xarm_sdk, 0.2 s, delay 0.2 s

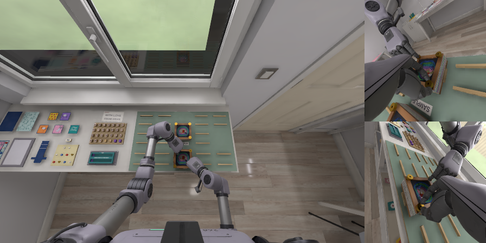R 236 -55 80, 3 3 -100, 73 68 4, 0, tips 12 37 122, 21 56 123, 5 45 63, -12 42 56, -28 40 51. L 339 44 75, -3 -3 -100, 74 68 -4, 6, tips 15 -31 124, 22 -61 125, 5 -44 64, -12 -42 58, -28 -40 52. Base. Head 0 69. Camera 216 0 924, 36 0 -93, 0 -100 0
right.set_servo_cartesian([235.7, -55.4, 80.4, 177.4, -0.1, 133.0])
right.set_gripper_position(0)
right.move_thumb(11.7, 37.1, 121.9)
right.move_index(21.2, 55.5, 122.9)
right.move_middle(5.0, 45.3, 62.9)
right.move_ring(-11.7, 42.4, 55.9)
right.move_little(-27.7, 39.9, 51.0)
left.set_servo_cartesian([338.7, 43.5, 74.8, -177.5, 0.3, 132.5])
left.set_gripper_position(56)
left.move_thumb(14.8, -31.2, 124.3)
left.move_index(21.7, -61.2, 125.2)
left.move_middle(5.0, -43.9, 64.2)
left.move_ring(-11.7, -42.0, 57.6)
left.move_little(-27.7, -40.2, 52.5)
base.move(0.0, 0.0, 0.0)
head.move(0.1, 68.7)

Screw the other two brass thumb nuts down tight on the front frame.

right.set_servo_cartesian([233.5, -55.6, 78.5, 177.6, -0.2, 133.0])
right.set_gripper_position(257)
right.move_thumb(15.5, 15.0, 123.8)
right.move_index(23.2, 75.5, 125.1)
right.move_middle(5.0, 43.9, 72.1)
right.move_ring(-11.7, 40.4, 64.3)
right.move_little(-27.4, 36.7, 59.2)
left.set_servo_cartesian([337.6, 43.5, 78.4, -177.5, 0.3, 132.6])
left.set_gripper_position(75)
left.move_thumb(14.8, -29.2, 124.3)
left.move_index(21.7, -62.2, 125.1)
left.move_middle(5.0, -43.9, 66.1)
left.move_ring(-11.6, -42.0, 58.9)
left.move_little(-27.6, -39.7, 54.0)
base.move(0.1, 0.1, 0.0)
head.move(0.0, 68.6)
